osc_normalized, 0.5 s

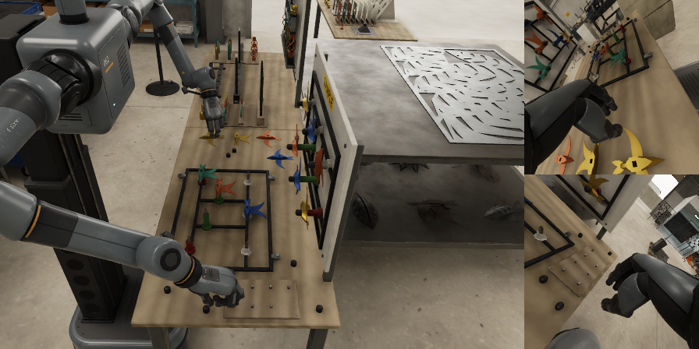R 421 -442 131, 2 0 -100, 99 17 2, 26, tips 16 25 124, 25 68 125, 6 68 124, -13 40 66. L 322 382 74, 2 -1 -100, -40 92 -2, 27, tips 17 -25 123, 25 -69 125, 6 -69 125, -13 -40 67. Base. Camera 486 -966 913, 3 79 -62, 100 -1 4

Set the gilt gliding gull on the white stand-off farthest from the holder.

[0.000, 0.000, 0.000, 0.000, 0.000, 0.000, 0.44, 0.000, 0.000, 0.000, 0.000, 0.000, 0.000, 0.000, 0.000, 0.000, 0.000, 0.000, 0.000, -0.074, 0.398, -0.189, -0.009, 0.018, -0.342, 0.42, 0.000, 0.000, 0.000, 0.000, 0.000, 0.000, 0.000, 0.000, 0.000, 0.000, 0.000, 0.000, 0.000, 0.000, 0.000]
